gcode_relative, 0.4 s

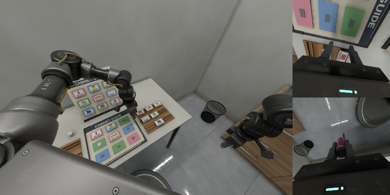R 410 -330 105, 0 0 -100, -71 71 0, 25. L 468 222 51, -4 -7 -100, 70 71 -8, 49. Base. Head 16 47. Camera 127 22 639, 66 19 -73, 28 -96 0

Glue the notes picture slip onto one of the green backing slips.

T1 G91 G1 X0.0 Y0.0 Z0.0 A0.0 B0.0 C0.0 S0.0
T2 G91 G1 X69.2 Y-57.6 Z-0.1 A1.5 B-0.1 C-0.5 S49.3
